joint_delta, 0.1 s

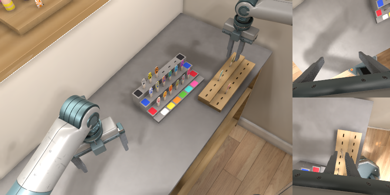R joints 56 42 -64 77 66 -85 -82, 665 -362 101, 0 1 -100, -93 -38 0, 28. L joints 46 56 -52 125 70 -102 59, 471 314 213, 0 0 -100, 0 -100 0, 128. Torso joints 846. Base. Camera 123 288 952, 53 -21 -82, -47 -88 -8

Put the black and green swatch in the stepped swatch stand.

R492496498492494511497500 B500500500
